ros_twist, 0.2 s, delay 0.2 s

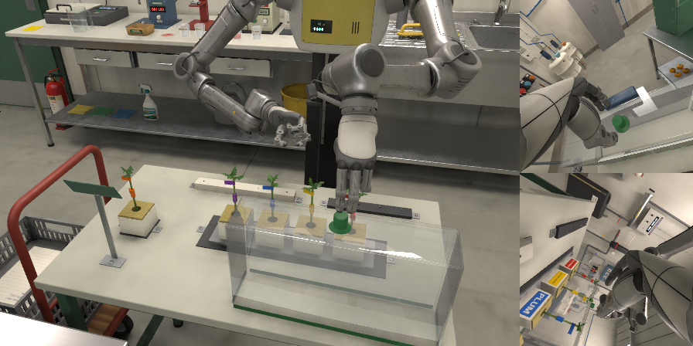R 449 -72 189, 97 17 -15, -17 98 5, 10, tips 17 32 123, 18 69 124, 7 47 80, -11 43 71. L 828 107 308, -1 -1 -100, -99 -16 1, 53, tips 13 -16 134, 26 -85 135, 7 -86 135, -11 -43 71. Base. Camera 1500 142 776, -81 -24 -54, -27 96 -3

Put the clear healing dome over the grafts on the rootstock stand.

right_twist: {linear: {x: -0.002, y: -0.001, z: 0.001}, angular: {x: 0.00, y: 0.00, z: 0.00}}
right_gripper: {position: 0.009}
right_thumb: {thumb_x: 0.000, thumb_y: 0.000, thumb_z: 0.000}
right_index: {index_x: 0.000, index_y: 0.000, index_z: 0.000}
right_middle: {middle_x: 0.000, middle_y: 0.000, middle_z: 0.000}
right_ring: {ring_x: 0.000, ring_y: 0.000, ring_z: 0.000}
left_twist: {linear: {x: 0.005, y: 0.004, z: -0.007}, angular: {x: 0.00, y: 0.00, z: 0.00}}
left_gripper: {position: 0.053}
left_thumb: {thumb_x: 0.000, thumb_y: 0.000, thumb_z: 0.000}
left_index: {index_x: 0.000, index_y: 0.000, index_z: 0.000}
left_middle: {middle_x: 0.000, middle_y: 0.000, middle_z: 0.000}
left_ring: {ring_x: 0.000, ring_y: 0.000, ring_z: 0.000}
cmd_vel: {linear: {x: 0.000, y: 0.000}, angular: {z: 0.00}}
